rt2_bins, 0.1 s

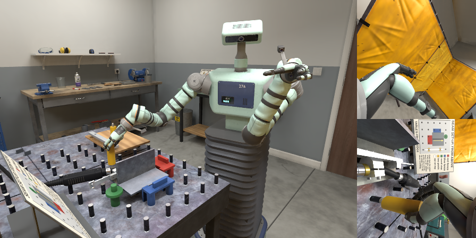R 552 -435 906, 4 -57 -82, 100 8 -1, 30, tips 13 18 104, 18 60 105, 3 60 105. L 532 258 1266, 88 -46 -8, -47 -88 -5, 81, tips 13 10 103, 18 -89 104, 3 -89 105. Base. Camera 1181 337 1313, -81 -51 -28, -53 85 -1

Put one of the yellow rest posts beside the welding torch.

0 128 128 125 129 128 128 207 128 128 128 128 128 128 128 128 128 128 128 128 128 128 128 0 128 128 128 128 128 128 128 128 128 128 128 128
